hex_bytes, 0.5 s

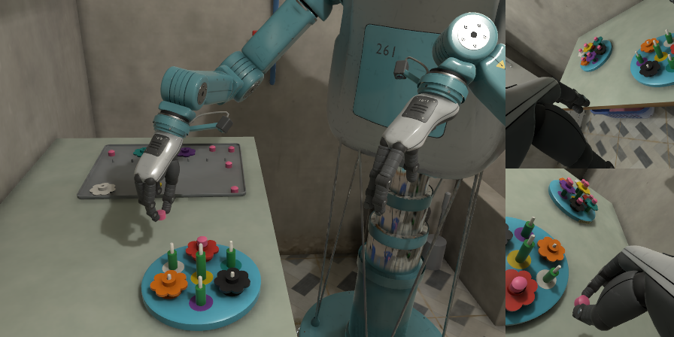R -154 411 651, 0 100 0, -50 0 -87, 4, tips 15 34 124, 16 61 125, 7 45 63. L 213 299 548, 0 100 0, 69 0 72, 96, tips 15 12 123, 21 -106 124, 4 -106 125. Base. Camera 1290, 1 44 90, 100 -2 0

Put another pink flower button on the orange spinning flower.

BA0BAF8AB7F08046F7FFF800800800800800800800800800800800800800800800000800800800800800800800800800800800800
